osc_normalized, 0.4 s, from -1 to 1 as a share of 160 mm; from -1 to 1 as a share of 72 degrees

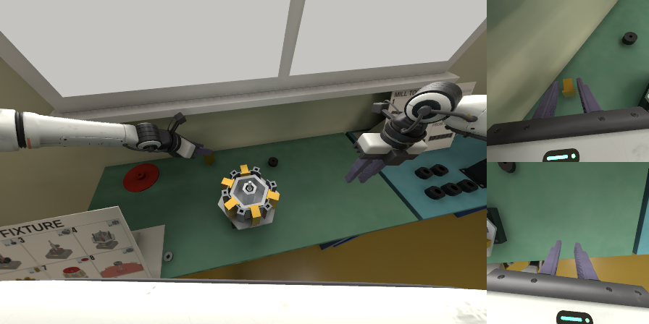R 423 -345 177, 0 0 -100, 0 -100 0, 31. L 602 170 103, 53 -37 -76, -58 -82 0, 42. Base. Head 1 52. Camera 145 1 606, 62 1 -79, 2 -100 0

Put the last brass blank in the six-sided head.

[0.000, 0.000, 0.000, 0.000, 0.000, 0.000, 0.52, 0.079, -0.045, -0.112, 0.000, 0.006, -0.002, 0.35, 0.000, 0.000, 0.000, 0.000, 0.000]
